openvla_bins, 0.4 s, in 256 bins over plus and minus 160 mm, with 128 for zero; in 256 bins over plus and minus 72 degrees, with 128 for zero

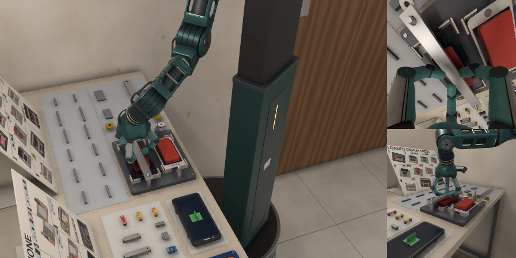R -175 81 1459, -3 77 63, 77 42 -48, 26, tips 0 -21 135, 21 12 136, -16 9 135. Base. Camera 1030, 3 -77 -63

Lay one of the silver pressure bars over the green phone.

128 130 129 128 128 128 20 128 128 128 128 128 128 128 128 128 128 128 128
